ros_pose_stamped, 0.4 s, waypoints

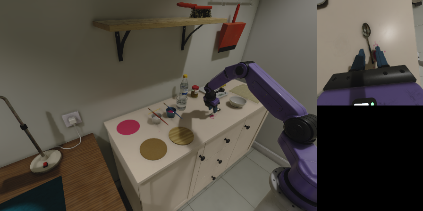R 549 -304 43, -1 -42 -91, -100 3 0, 32. Camera 54 490 646, 69 -47 -55, -56 -83 0
pose: {position: {x: 0.5487, y: -0.3038, z: 0.0435}, orientation: {x: 0.680, y: -0.700, z: 0.150, w: 0.156}}
gripper: {position: 0.0325}

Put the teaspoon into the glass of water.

pose: {position: {x: 0.5503, y: -0.3049, z: 0.0195}, orientation: {x: 0.695, y: -0.685, z: 0.153, w: 0.152}}
